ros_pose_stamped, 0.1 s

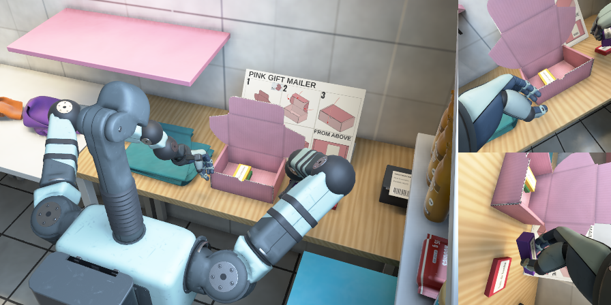R 604 -246 901, 35 -40 -85, 71 71 -5, 20, tips 13 21 104, 17 54 106, 3 54 106, -10 52 101. L 506 32 926, -2 -43 -90, -100 -5 5, 19, tips 13 -24 104, 17 -55 105, 3 -55 105, -11 -55 102. Base. Camera -437 -436 1920, 70 29 -65, 36 -93 -3
right_pose: {position: {x: 0.6041, y: -0.2463, z: 0.9005}, orientation: {x: 0.362, y: 0.890, z: -0.126, w: 0.247}}
right_gripper: {position: 0.0205}
right_thumb: {thumb_x: 0.0132, thumb_y: 0.0212, thumb_z: 0.1045}
right_index: {index_x: 0.0169, index_y: 0.0541, index_z: 0.1059}
right_middle: {middle_x: 0.0028, middle_y: 0.0544, middle_z: 0.1058}
right_ring: {ring_x: -0.0103, ring_y: 0.0518, ring_z: 0.1015}
left_pose: {position: {x: 0.5061, y: 0.0321, z: 0.9263}, orientation: {x: 0.712, y: -0.667, z: 0.141, w: 0.168}}
left_gripper: {position: 0.0189}
left_thumb: {thumb_x: 0.0128, thumb_y: -0.0237, thumb_z: 0.1041}
left_index: {index_x: 0.0173, index_y: -0.0551, index_z: 0.1053}
left_middle: {middle_x: 0.0033, middle_y: -0.0553, middle_z: 0.1054}
left_ring: {ring_x: -0.0107, ring_y: -0.0553, ring_z: 0.1024}
base: {forward: 0.0000, left: 0.0000, turn_left: 0.000}

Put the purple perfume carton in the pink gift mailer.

right_pose: {position: {x: 0.6101, y: -0.1986, z: 0.9126}, orientation: {x: 0.292, y: 0.916, z: -0.103, w: 0.254}}
right_gripper: {position: 0.0054}
right_thumb: {thumb_x: 0.0142, thumb_y: 0.0432, thumb_z: 0.0975}
right_index: {index_x: 0.0166, index_y: 0.0386, index_z: 0.1007}
right_middle: {middle_x: 0.0032, middle_y: 0.0472, middle_z: 0.1032}
right_ring: {ring_x: -0.0102, ring_y: 0.0516, ring_z: 0.1015}
left_pose: {position: {x: 0.5062, y: 0.0318, z: 0.9264}, orientation: {x: 0.712, y: -0.667, z: 0.141, w: 0.168}}
left_gripper: {position: 0.0191}
left_thumb: {thumb_x: 0.0130, thumb_y: -0.0234, thumb_z: 0.1042}
left_index: {index_x: 0.0172, index_y: -0.0552, index_z: 0.1053}
left_middle: {middle_x: 0.0033, middle_y: -0.0549, middle_z: 0.1051}
left_ring: {ring_x: -0.0107, ring_y: -0.0552, ring_z: 0.1024}
base: {forward: 0.0000, left: 0.0001, turn_left: 0.000}
